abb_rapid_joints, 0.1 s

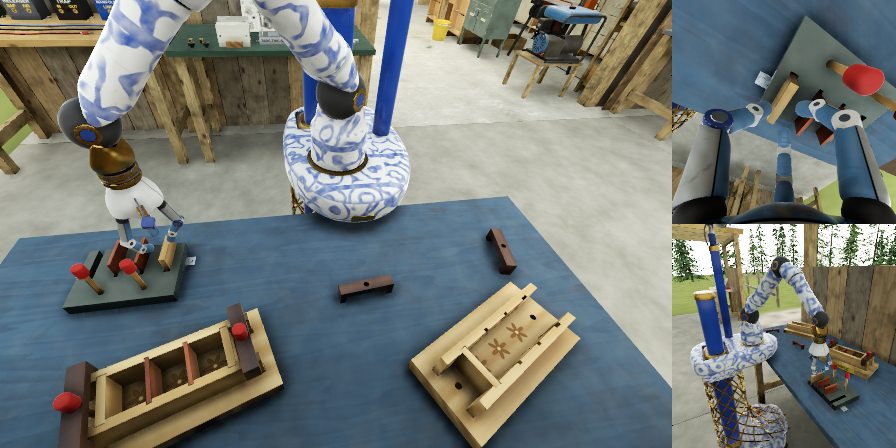R joints 49 34 -20 105 17 43 12, 259 -412 89, 1 0 -100, 1 -100 0, 33, tips 0 -24 146, 21 12 147, -21 12 147. Torso joints 592. Base. Camera 721 -135 570, -68 15 -72, 17 99 4
MoveAbsJ [48.7,34.2,-20.2,105.3,16.9,43.2,11.6], vmax, fine, tool0;
g_MoveTo 32.5;
Set_thumb [0.0,-24.4,146.4];
Set_index [20.8,12.2,146.7];
Set_middle [-21.0,12.2,146.5];
Set_torso [592.3];
Set_base [0.0,0.0,0.0];

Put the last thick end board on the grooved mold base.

MoveAbsJ [49.1,35.9,-19.5,105.7,17.7,41.1,11.0], vmax, fine, tool0;
g_MoveTo 32.4;
Set_thumb [0.0,-24.1,146.1];
Set_index [20.8,12.0,146.7];
Set_middle [-21.1,12.2,146.5];
Set_base [0.1,-0.1,0.0];
